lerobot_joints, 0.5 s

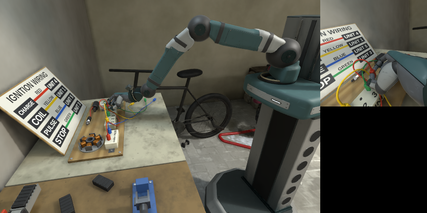R joints 26 67 79 -33 68, 769 -308 893, 83 21 -52, 28 -96 5, 2, tips 18 34 107, 18 57 108, 7 45 64. Torso joints 672. Base. Camera 727 556 1327, -24 -85 -47, -96 29 -5
{"j1.pos": 26.2, "j2.pos": 66.6, "j3.pos": 79.1, "j4.pos": -32.8, "j5.pos": 67.7, "grip.pos": 2, "thumb_x.pos": 18.0, "thumb_y.pos": 33.7, "thumb_z.pos": 106.7, "index_x.pos": 18.4, "index_y.pos": 57.2, "index_z.pos": 108.3, "middle_x.pos": 6.6, "middle_y.pos": 44.8, "middle_z.pos": 63.6, "t1.pos": 672.3, "forward.pos": 0.0, "left.pos": 0.0, "turn_left.pos": 0.0}

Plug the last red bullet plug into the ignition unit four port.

{"j1.pos": 26.3, "j2.pos": 69.1, "j3.pos": 77.7, "j4.pos": -35.8, "j5.pos": 67.5, "grip.pos": 0, "thumb_x.pos": 20.0, "thumb_y.pos": 52.9, "thumb_z.pos": 95.3, "index_x.pos": 22.4, "index_y.pos": 39.6, "index_z.pos": 96.7, "middle_x.pos": 6.6, "middle_y.pos": 44.9, "middle_z.pos": 63.6, "t1.pos": 672.3, "forward.pos": -0.1, "left.pos": 0.0, "turn_left.pos": 0.0}
